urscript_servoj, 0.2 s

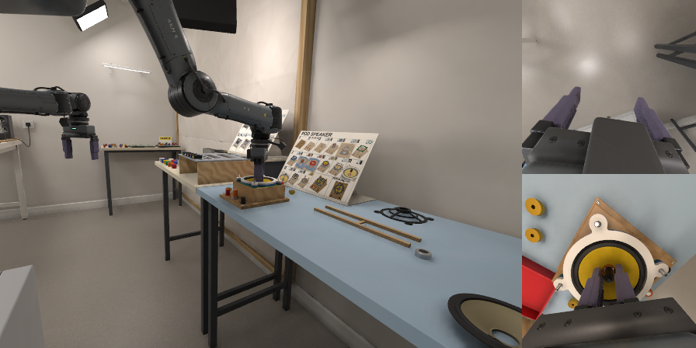R joints 7 17 42 71 -71 -82 -54, 366 -534 874, 0 -1 -100, -99 16 0, 23. L joints 0 0 -11 99 3 -99 8, 428 179 926, 0 0 -100, 0 -100 0, 94. Torso joints 606. Camera -510 -545 1055, 98 0 -18, 1 -100 4
servoj([0.1168, 0.2983, 0.7351, 1.2408, -1.2405, -1.4312, -0.9449]) # right
rq_move(193) # right
servoj([0.0042, 0.0078, -0.1882, 1.7226, 0.0568, -1.7255, 0.1320]) # left
rq_move(0) # left
set_torso([0.606])

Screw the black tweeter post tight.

servoj([0.1228, 0.2985, 0.7436, 1.2308, -1.2444, -1.4321, -1.4043]) # right
servoj([0.0045, 0.0078, -0.1883, 1.7209, 0.0569, -1.7239, 0.1320]) # left
